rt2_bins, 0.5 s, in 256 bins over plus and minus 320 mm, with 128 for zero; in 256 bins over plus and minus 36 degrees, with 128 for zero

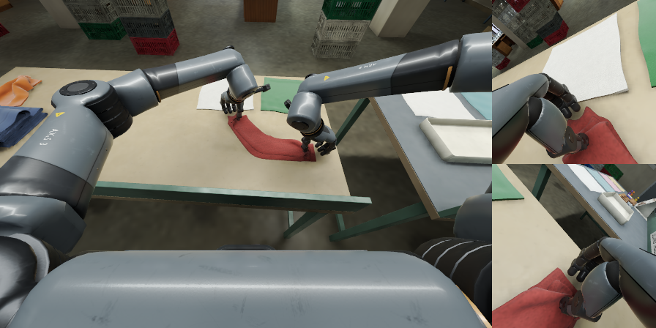R 485 -241 826, 0 0 -100, 23 -97 0, 35, tips 17 21 123, 26 72 124, 6 73 124, -15 73 121. L 666 45 829, 1 1 -100, -88 -48 -1, 36, tips 17 -20 123, 26 -73 125, 6 -73 125, -15 -73 121. Base. Head 0 58. Camera 119 0 1301, 53 0 -85, 0 -100 0

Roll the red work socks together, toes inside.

0 128 126 128 128 128 128 162 128 128 128 128 128 128 128 128 128 128 128 128 129 129 128 128 128 128 160 128 128 128 128 128 128 128 128 128 128 128 128 128 128 128 128 128
